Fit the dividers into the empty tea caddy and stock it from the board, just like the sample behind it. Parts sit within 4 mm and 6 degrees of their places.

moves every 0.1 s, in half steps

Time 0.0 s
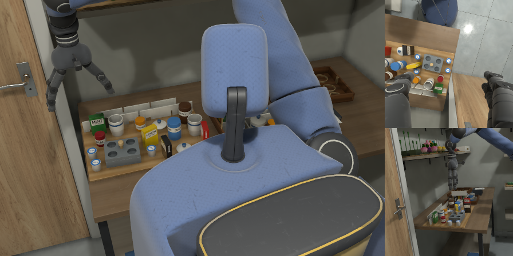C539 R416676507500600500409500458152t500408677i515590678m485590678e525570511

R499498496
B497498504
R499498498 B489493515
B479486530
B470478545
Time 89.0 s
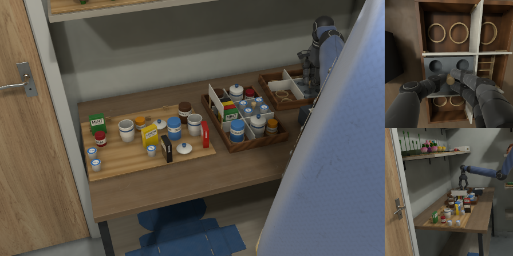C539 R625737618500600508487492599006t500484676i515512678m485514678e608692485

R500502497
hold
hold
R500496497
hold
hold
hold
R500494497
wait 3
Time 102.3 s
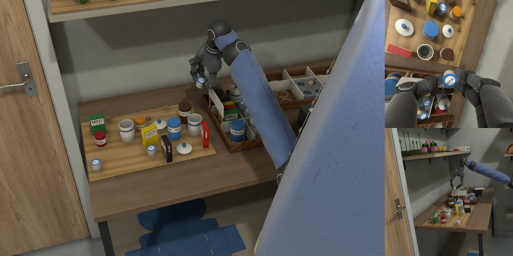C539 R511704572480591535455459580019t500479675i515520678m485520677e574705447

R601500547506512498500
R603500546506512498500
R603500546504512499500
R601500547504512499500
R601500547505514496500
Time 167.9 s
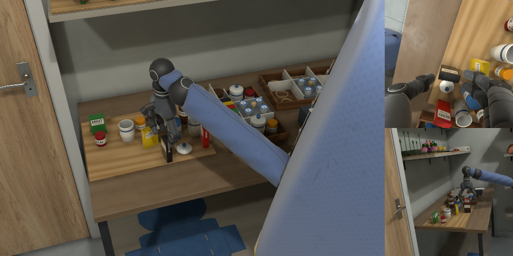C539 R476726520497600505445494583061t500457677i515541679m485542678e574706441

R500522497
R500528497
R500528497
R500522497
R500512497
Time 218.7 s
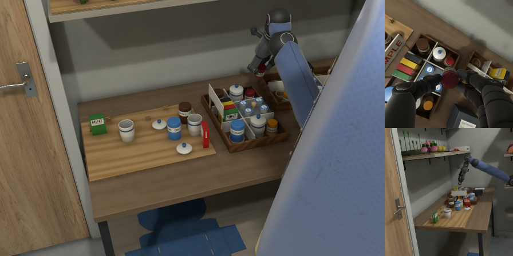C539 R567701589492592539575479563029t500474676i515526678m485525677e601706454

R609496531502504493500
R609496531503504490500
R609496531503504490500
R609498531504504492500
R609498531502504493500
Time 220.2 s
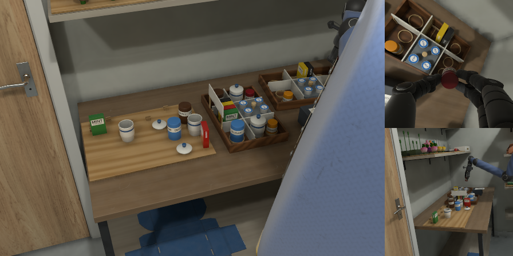C539 R649709615508594532576473559029t500474676i515526678m485525677e620697475

R529568510474500506500
R512580503471500505500
R504584502469500506500
R500578500474500506500
R500564500478500505500
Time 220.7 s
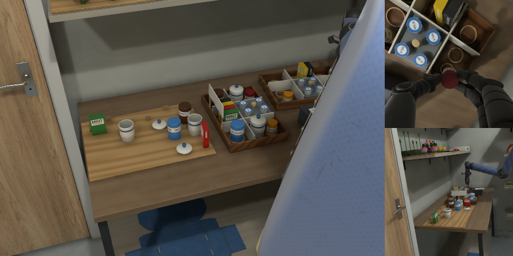C539 R653730616503600507577493563029t500474676i515526678m485525677e623690486

R500546497485500504500
R500528497492500503500
R499512496
hold
hold
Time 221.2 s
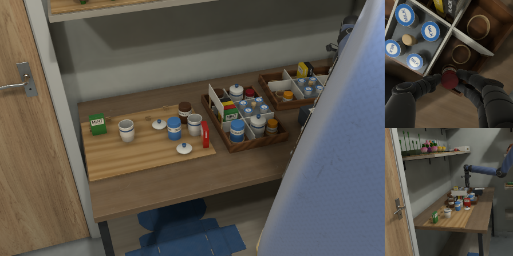C539 R653738616501600499577500564029t500474676i515526678m485525677e623688490

hold
hold
R503498498
R502500496501502502500
R502502496
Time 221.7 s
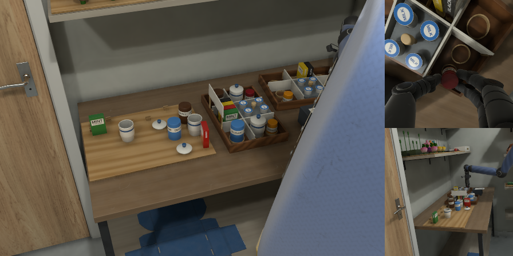C539 R653739616500600500577500563029t500474676i515526678m485525677e623688489

R500504497
R500504497
R500504497
R500506497
R500506497
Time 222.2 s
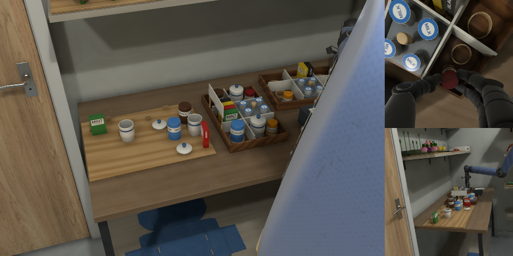C539 R653742616500600500578500563029t500474676i515526678m485525677e623688489

R500506497
R500504497
R500502497
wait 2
Rt500519494i500484495m500486496
Rt500506498i500495499m500495499
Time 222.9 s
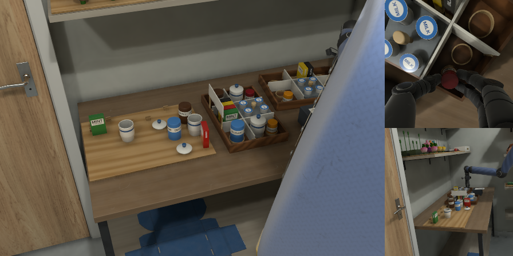C539 R653743616500600500578500563029t500473676i515526678m485525678e622688489

Rt500499500i500501500m500501500
Rt500498500i500502500m500502500
hold
hold
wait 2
R500476497
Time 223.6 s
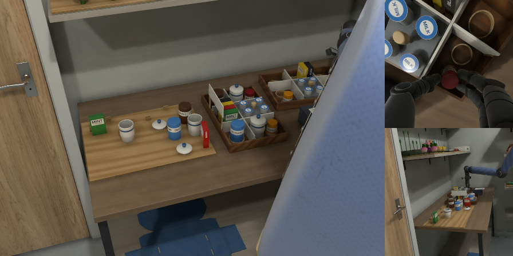C539 R653743616500600500578500563034t500471676i515528678m485527678e622688489

R500454497
R493436495t500501500
R483428491t500499500m500501500
R464430483t500499500
R444438475500500500500t500495500i500504500m500505500
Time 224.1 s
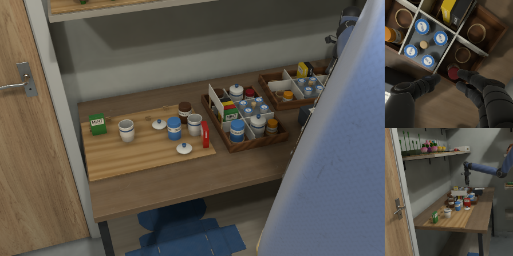C539 R647727614500600500578500563035t500470676i515528678m485528678e622689489

R425456467502498499500t500488500i500512500m500512500
R410468461504498499500e464524470
R400478457506498501500
R394480457508496501500
R394484457508496501500
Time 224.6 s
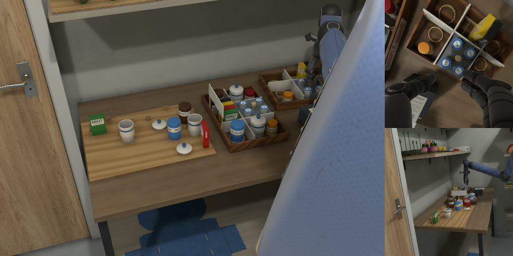C539 R623720604502600507576494565058t500459676i515540678m485539678e614696478

R394484454508496501500
R395484455507498502500
R395484455507498502500
R394482457507496505500
R393482455507496505500
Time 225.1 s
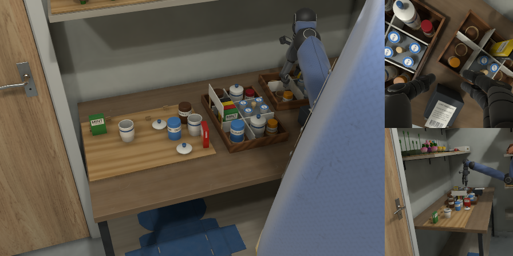C539 R598717594500599513574491566058t500459676i515540678m485540678e608702466

R394482457507496505500
R395484455505496503500
R395484455507496505500
R395482455507496505500
R397480457505496506500e465506479
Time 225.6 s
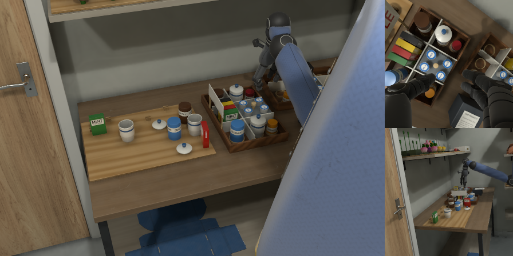C539 R568712582497598520572488568058t500459676i515540678m485540678e603705457

R395482455505496506500e462504481
R394482457502496506500
R395482455502496506500
R397482457501496507500
R395482455
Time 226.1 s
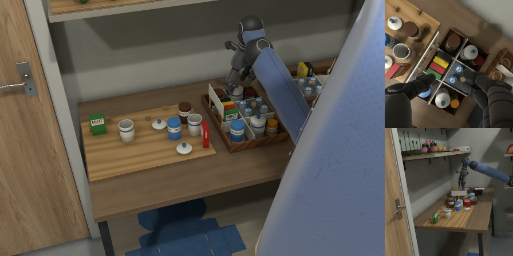C539 R543709572492597522571490570058t500459676i515540678m485540678e597706454

R395480455499498506500
R397482457499496506500
R399490460499496506500
R406498462498496504500
R415516463495498504500
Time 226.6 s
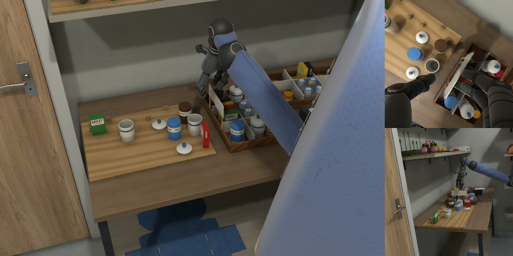C539 R516707562489597521569492572058t500459676i515540678m485540678e590705455

R421534468494498502500
R437550476489498499500
R458560482484498492500
R477566490480500488500
R489566496480500488500
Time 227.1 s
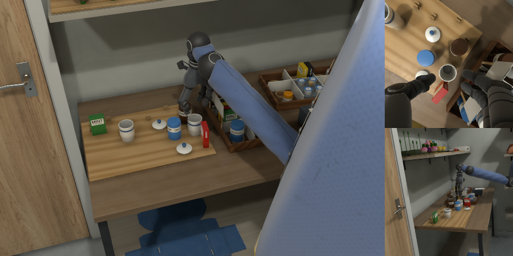C539 R501722557495600508568498573058t500459676i515540678m485540678e582704456

R497558500484500490500
R500542497488500492500
R502520499493500495500
hold
hold
